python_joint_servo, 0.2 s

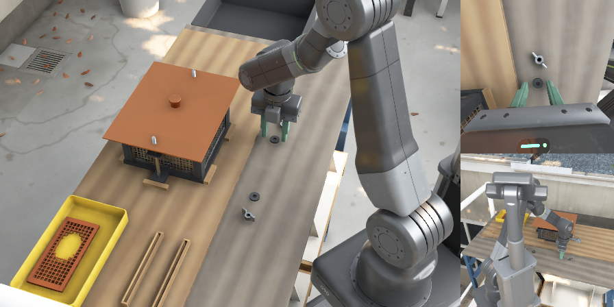R joints 84 34 99 0 46 58, 41 -434 873, 0 0 -100, -61 79 0, 38. Torso joints 418. Camera 689 357 1894, -37 -57 -73, -83 55 -1
arm.servo_j([1.461, 0.600, 1.733, -0.002, 0.807, 1.021])
arm.gripper.move(0.038)
torso.move(0.418)

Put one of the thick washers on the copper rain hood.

arm.servo_j([1.461, 0.618, 1.740, -0.002, 0.782, 1.021])
